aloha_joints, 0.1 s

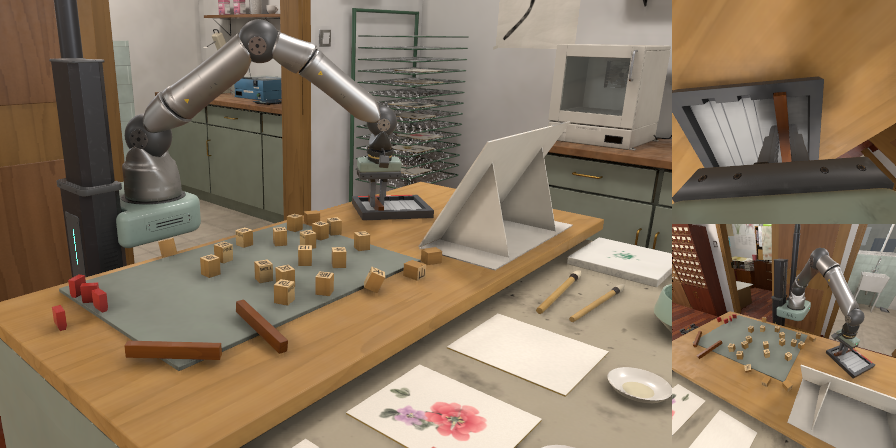R joints 57 46 16 84 -5 52 -94, 468 -416 33, 8 10 -99, -78 63 0, 14. Torso joints 511. Base. Camera -757 -1398 468, 70 65 -30, 68 -73 1
[0.994, 0.807, 0.273, 1.462, -0.091, 0.909, -1.637, 0.13, 0.511, 0.000, 0.000, 0.000]

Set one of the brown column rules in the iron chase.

[0.990, 0.808, 0.270, 1.461, -0.094, 0.910, -1.632, 0.00, 0.511, 0.000, 0.000, 0.000]
